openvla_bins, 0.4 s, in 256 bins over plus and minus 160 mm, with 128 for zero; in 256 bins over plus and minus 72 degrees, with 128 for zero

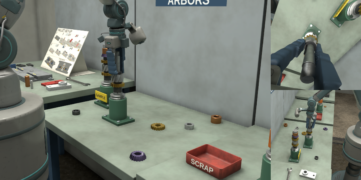R -65 -82 1312, 4 95 32, 54 -29 79, 34. Base. Camera 473, 0 -97 -26

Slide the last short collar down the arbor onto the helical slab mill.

128 128 128 128 128 128 136 128 128 128
